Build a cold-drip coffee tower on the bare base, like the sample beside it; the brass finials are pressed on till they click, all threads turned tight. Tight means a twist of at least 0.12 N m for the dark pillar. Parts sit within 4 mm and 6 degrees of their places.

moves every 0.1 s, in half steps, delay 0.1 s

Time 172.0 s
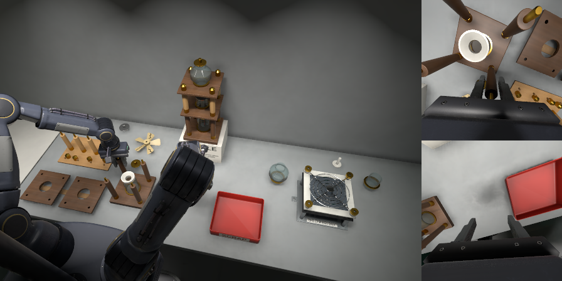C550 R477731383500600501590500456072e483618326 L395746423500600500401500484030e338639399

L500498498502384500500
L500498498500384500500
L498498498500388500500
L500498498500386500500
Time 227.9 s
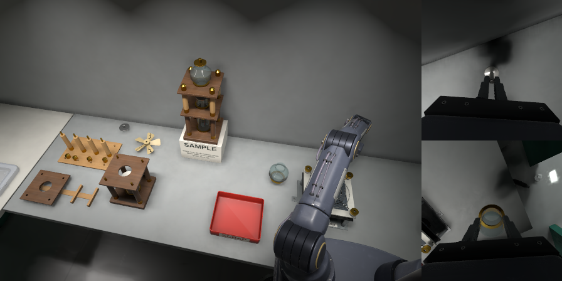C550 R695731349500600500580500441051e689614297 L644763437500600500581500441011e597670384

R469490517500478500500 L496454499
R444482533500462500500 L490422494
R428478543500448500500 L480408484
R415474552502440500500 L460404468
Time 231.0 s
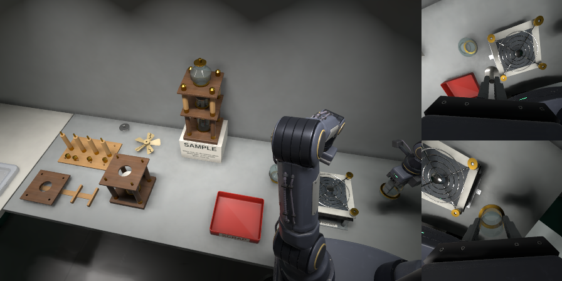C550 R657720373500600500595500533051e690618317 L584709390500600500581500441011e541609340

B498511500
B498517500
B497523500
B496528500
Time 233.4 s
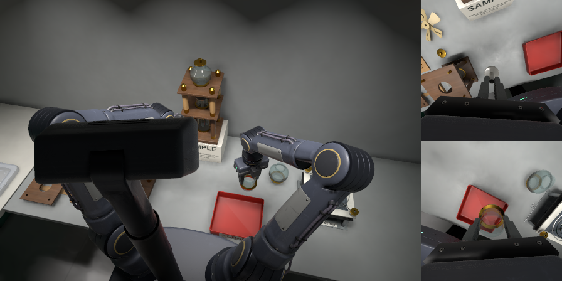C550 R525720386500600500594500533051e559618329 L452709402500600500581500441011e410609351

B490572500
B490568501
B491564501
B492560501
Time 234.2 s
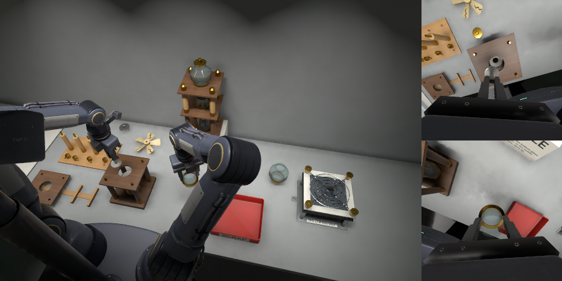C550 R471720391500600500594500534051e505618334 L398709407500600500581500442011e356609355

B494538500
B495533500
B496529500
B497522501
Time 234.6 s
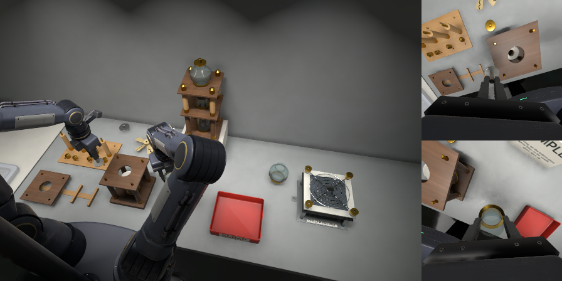C550 R455720392500600500594500534051e488618335 L382709408500600500581500442011e339609357

B498516501
B499510500
hold
hold
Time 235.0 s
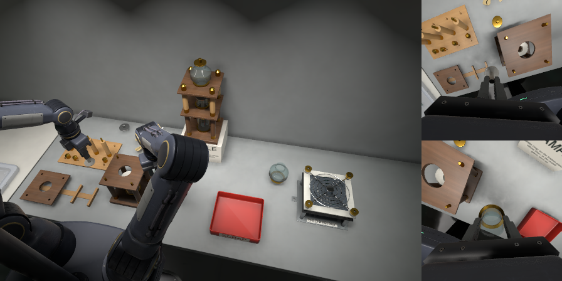C550 R447720393500600500594499534051e481618336 L374709409500600500581499442011e332609357

hold
hold
hold
R479490505 L480494494500490500500
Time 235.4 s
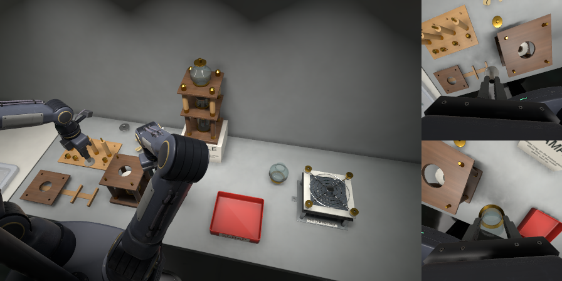C550 R447720393500600500594500534051e481618336 L374709409500600500581500442011e331609357

R458482513 L457486491500478500500
R428472526 L426476488500460500500
R407468535 L404470484500448500500
R394476540 L391468481500442500500
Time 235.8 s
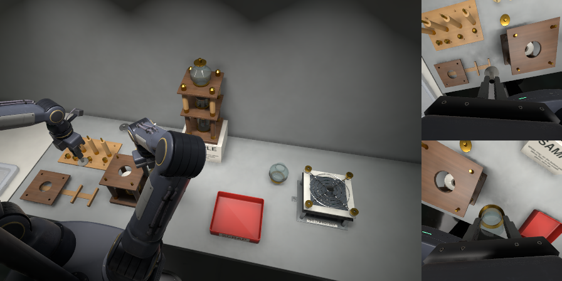C550 R439717396500600500594500534051e478619340 L366707407500600500589500455011e327609352

R392488540 L394468483500444502500
R400504537 L400470483500446502500
R413516532500502502500 L413474485500452502500
R437518522 L438480487500464500500
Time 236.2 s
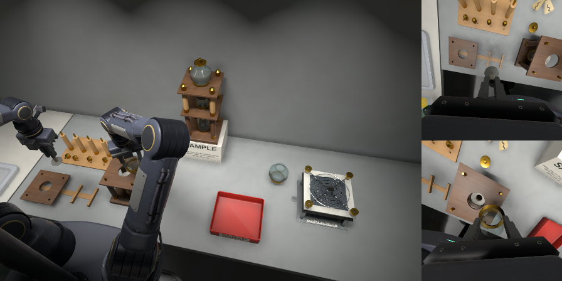C550 R417714404501600500594499534051e468622355 L344701404500600500600500494011e316609338

R462512515 L461486492500478500500
R485506505 L483492496500490502500
hold
R502498498
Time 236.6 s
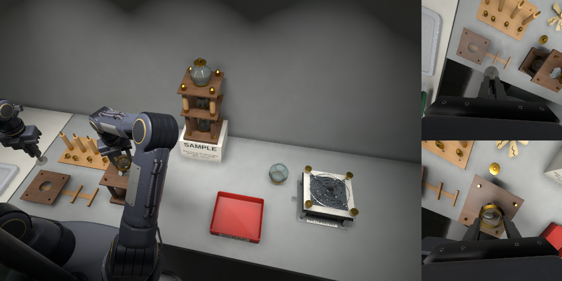C550 R408718407500600500594500533051e462625362 L335698402500600500599500513011e313610332

hold
hold
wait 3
R503498497e507504503
R505498497 L503498497
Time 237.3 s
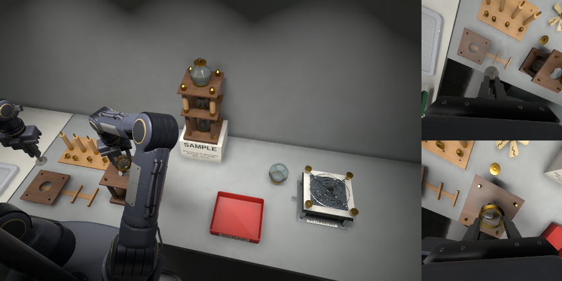C550 R408718408500600500594500533051e462625362 L335698402500600500599500512011e313610332

hold
hold
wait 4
R493508495
R486518493
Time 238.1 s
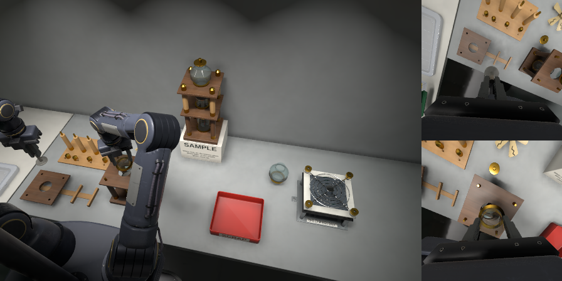C550 R408718407500600500594500533051e463626362 L335698402500600500599500512011e313610332

R488528492
R495532497
R500534498
R502530498
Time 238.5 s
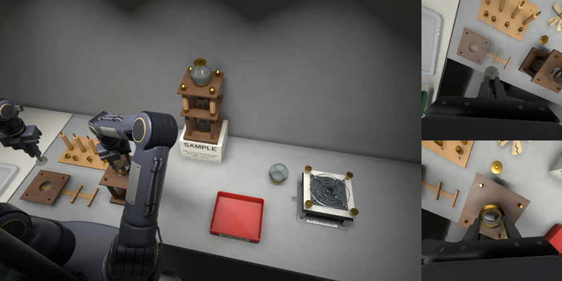C550 R406723407500600500594500533051e461627365 L335698402500600500599500512011e313610332

R502520498
R502512498
hold
hold
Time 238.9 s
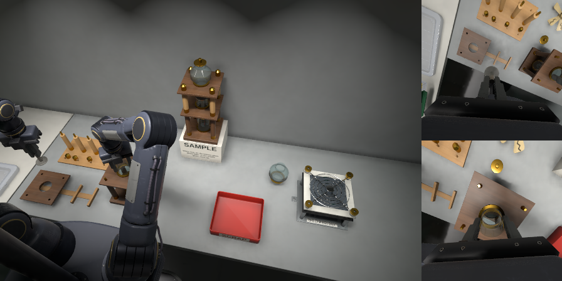C550 R406728407500600500594500533051e460629367 L335698402500600500599500512011e313610332

hold
R502498498
hold
hold
hold
R502498498500500500519
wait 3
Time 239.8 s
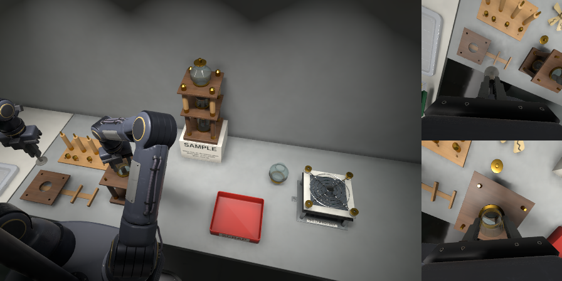C550 R406728407500600500594500533051e460629367 L335698402500600500599500512011e313610332

hold
R500500498
hold
hold
R502498498
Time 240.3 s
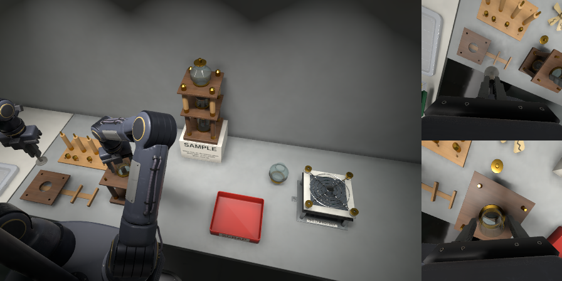C550 R406728407500600500594500533070e460629367 L335698402500600500599500512011e313610332

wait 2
R502480498 L518502498500506500500
R502456498 L541504499500512500500
R502422498 L570506501500522500500
R510406492500502500500 L593510502500530500500
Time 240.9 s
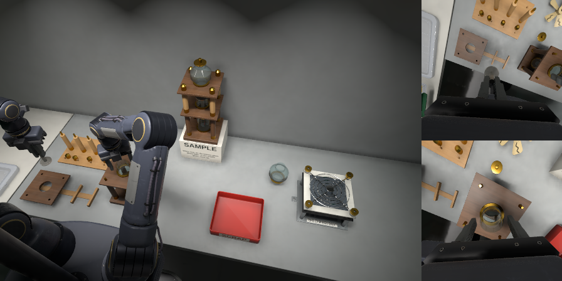C550 R406722407500600500594500533070e461627365 L340699403500600500600500507011e314610334

R543426474500514500500 L607512503500536500500
R578464454500526500500 L612512504500536498500
R602494442500534500500 L610510504500534498500
R606502442500536500500 L609512502500534500500
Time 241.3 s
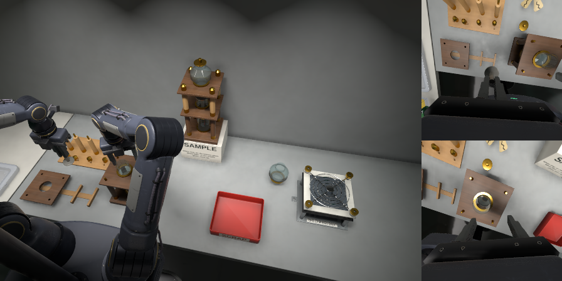C550 R416710401500600500598500521070e466620353 L361701404500600500598500482011e320609344

R606506442500536500500 L607512503502536500500
R603506440500534500500 L607512503502536498500
R600506441500534500500 L605512503500534498500
R603506440498536498500 L605512503500534498500
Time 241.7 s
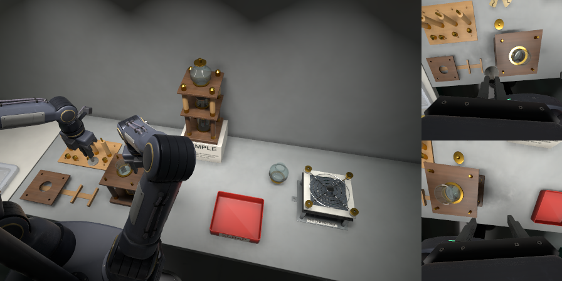C550 R438711389500600501600500496070e474614334 L384704405500600500591500459011e332609356

R604506442498536498500 L599512504502532500500
R602504442500534500500 L585510504502528500500
R593504447500532500500 L558506501500520500500
R583504451500528498500 L534504498500512498500
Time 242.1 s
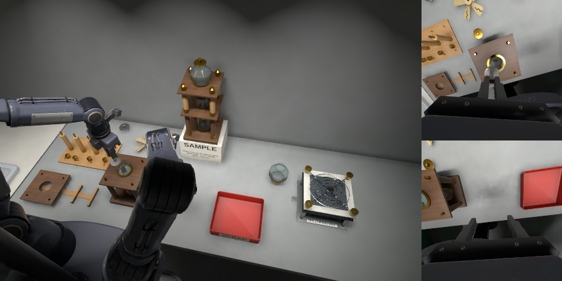C550 R460712378499600501596501472070e475611316 L403707406499600500580501440011e345611365

R562502464500522498500 L514502499500506498500
R538500477500514498500
R516500488 L498498498
L498498498
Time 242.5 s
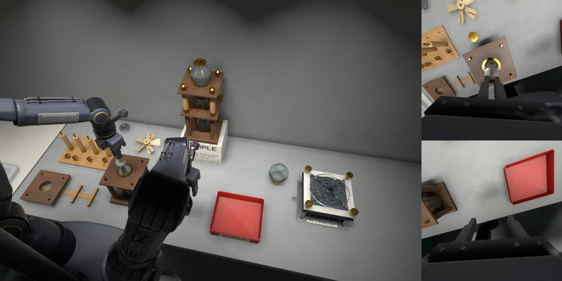C550 R471713372500600500591500458070e473610307 L406707407500600500577500437011e348612368

hold
R498498498500500500500
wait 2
L496498499
R496498499
hold
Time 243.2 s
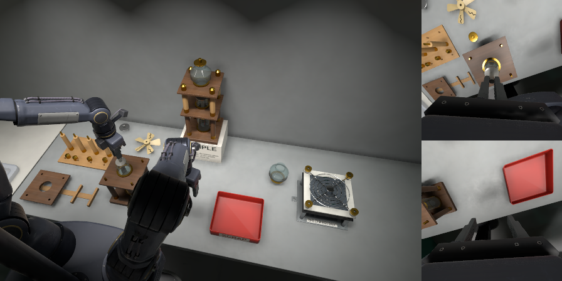C550 R472713372500600500591500458070e473610307 L406707407500600500577500437011e348612367

hold
hold
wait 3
L498512498
L500526498502500500500
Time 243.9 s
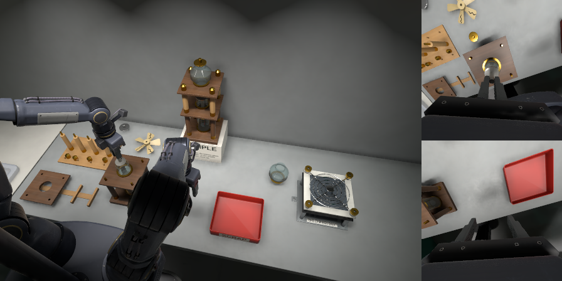C550 R471713372500600500591500458070e473610307 L406707407500600500577500437011e348612367

L500536498
L500538498
L498540498
L498540500
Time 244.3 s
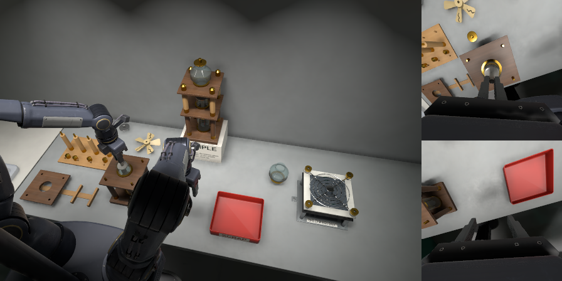C550 R471713372500600500591500458070e473610307 L406715407500600500577500437011e350613370

L498540500
L498540498
L497534497
L498528498
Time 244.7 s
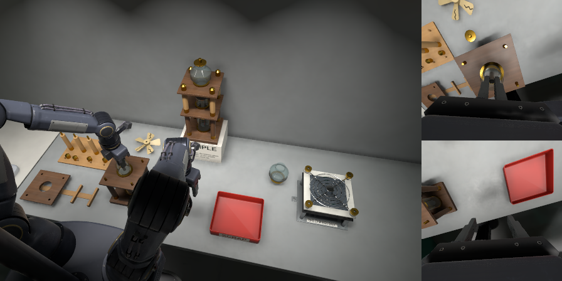C550 R471713372500600500591500458070e473610307 L406723407500600500577500437011e354616373

L500522498
L500514498
hold
hold
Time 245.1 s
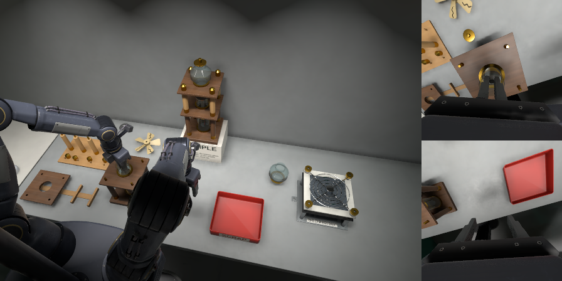C550 R471713372500600500591500458070e473610307 L406727407500600501577500437011e356617375

hold
L500498498
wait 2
L498498498
L498500498500500500510
L498500498500500500506
hold
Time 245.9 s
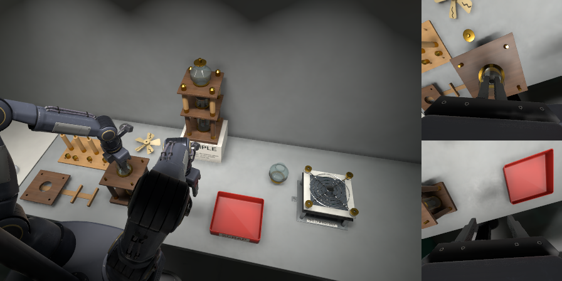C550 R471713372500600500591500458070e473610307 L406727407500600500577500437011e356617375

hold
hold
hold
hold
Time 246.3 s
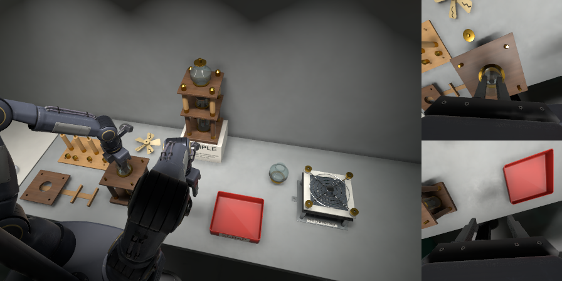C550 R471713372500600500591500458070e473610307 L406727407500600500577500437020e356617375

hold
hold
L498484498
L498464498
L500436498
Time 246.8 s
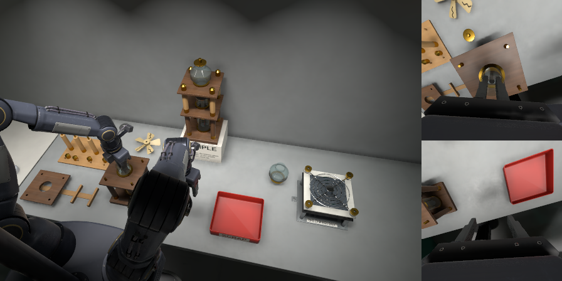C550 R471713372500600500591500458070e473610307 L406726407500600500577500437017e355617375

L496422501500498500508
L480448523504490499500
L460492550508478498518
R498500500 L446510571512470497500
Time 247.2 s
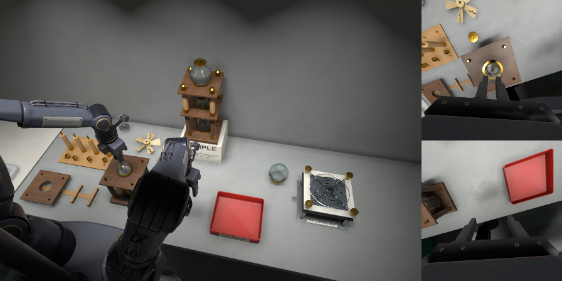C550 R471713371500600500591500458070e473610307 L405714408500600502579501439017e350613370

L438506581513466495519
L436504582515464493500
L434508582515464493500
L443510574513468493500
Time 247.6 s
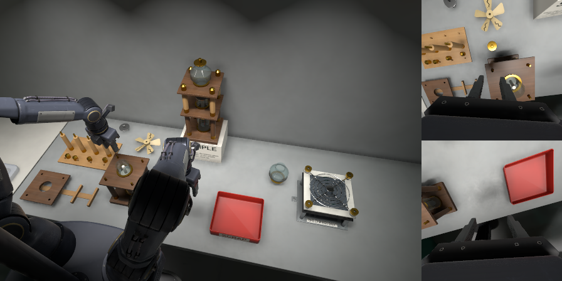C550 R471713372500600500591500458070e473610307 L393716424502599510591502459036e346614371

L451510564511474493500
L463506545509480496500
L477502526505488497500
L490500510504494499500
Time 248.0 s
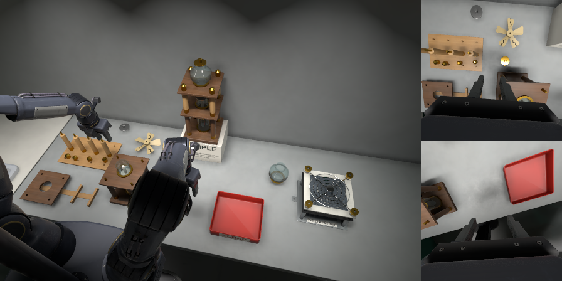C550 R471713372500600500591500458070e473610307 L383718438504598518597501478036e344615374

L497500503
hold
hold
hold
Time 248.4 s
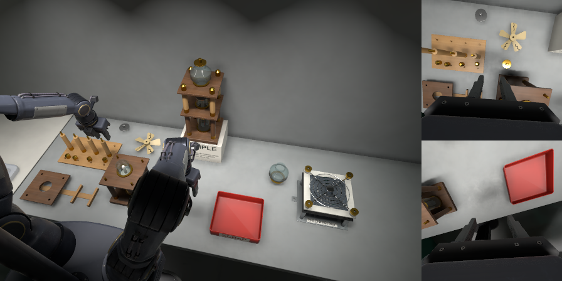C550 R471713372500600500591500458070e473610307 L381718440503598520598501480036e344616374

hold
B504501500
B517502500
B533504501
B546505501
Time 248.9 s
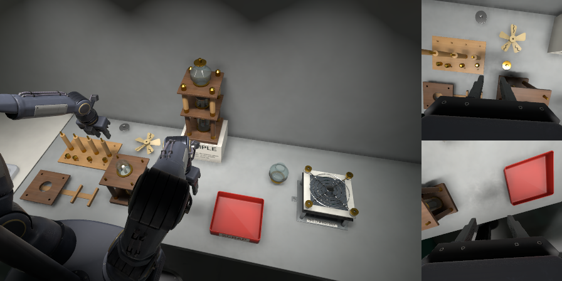C550 R471713375500600501591500458070e473610310 L382717442504598521598501480036e344616376

B548505501
B545505500
B531504500
hold
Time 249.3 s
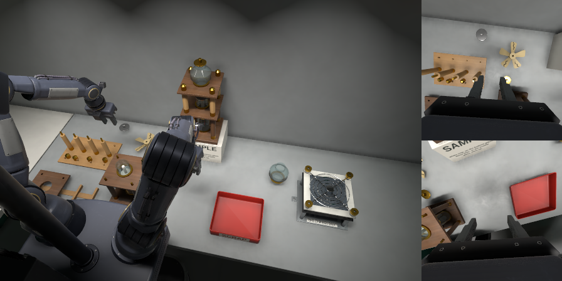C550 R474714396500600500591500458070e475610329 L384718463503598520598501480036e346616395

hold
hold
hold
hold
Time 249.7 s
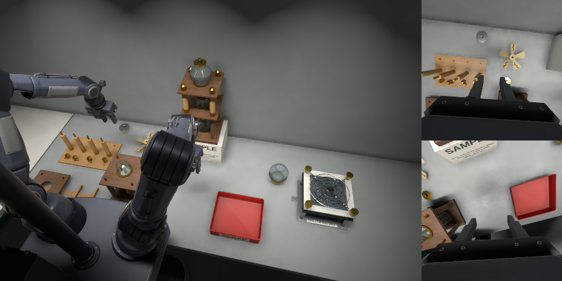C550 R473713395500600500591500458070e475610331 L384717463504598521598501480036e346615397

hold
hold
hold
hold
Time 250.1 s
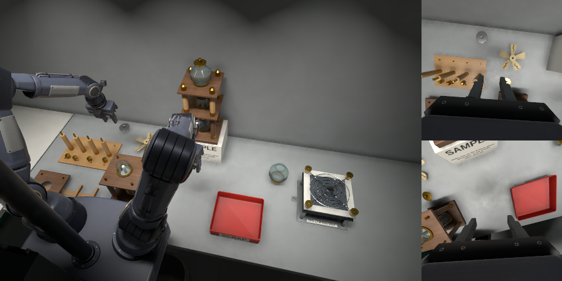C550 R474713396500600500591500458070e475610332 L384718464503598520598501480036e346616398

hold
L496512511
L495528526
L492550545
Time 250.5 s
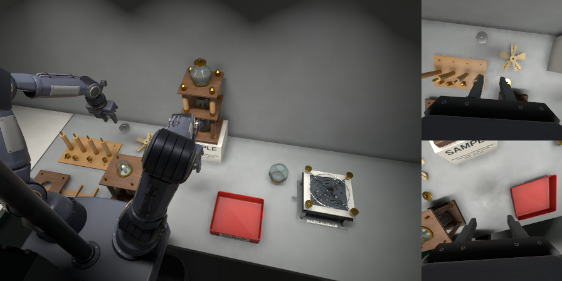C550 R474713396500600500591500458070e475610332 L383720465503598520598501480036e347616399

L489566560
L487576569
L486578573
L487576571
